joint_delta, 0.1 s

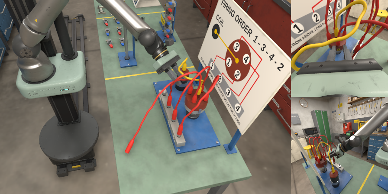R joints -95 38 -31 96 98 -19 -69, 360 625 171, 72 47 -51, 59 -80 10, 24. Torso joints 471. Base. Camera 978 342 832, -64 14 -76, 21 98 1

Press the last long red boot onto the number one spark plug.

R475444464594322549585500 B500500500
